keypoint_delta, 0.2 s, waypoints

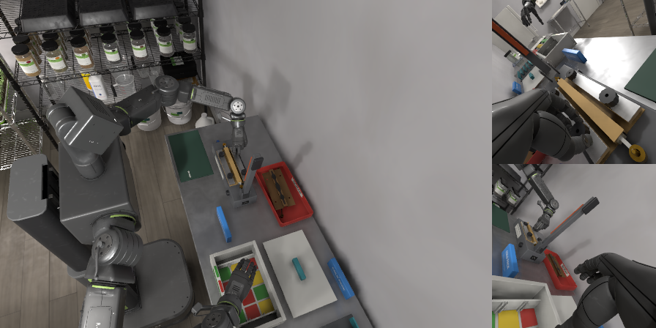R 42 937 267, 17 89 42, 34 -45 83, 81, tips 13 -11 103, 18 89 104, 3 89 105, -11 90 102, -24 88 86. L 25 1044 848, 0 100 0, -14 0 99, 14, tips 20 -27 104, 21 -55 106, 3 -51 105, -8 -36 47, -18 -35 43. Base. Camera 1978, 5 80 59, 100 -7 0

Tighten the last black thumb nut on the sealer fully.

R499500500t500500500i500500500m500500500r500500500l500500500 L498500499498499509501500493t501504500i500495500m500495500r500500500l500500500 B500500500
